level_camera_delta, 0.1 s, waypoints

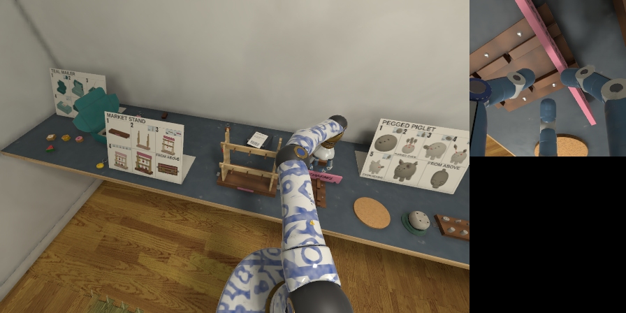R 386 741 598, -1 100 -2, 97 2 26, 31, tips 0 -23 147, 20 12 147, -20 12 146. Base. Head 2 48. Camera 1607, 0 74 67, 100 0 0

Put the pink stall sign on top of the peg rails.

R509506505501500500501i500500500m500500500 B500500500
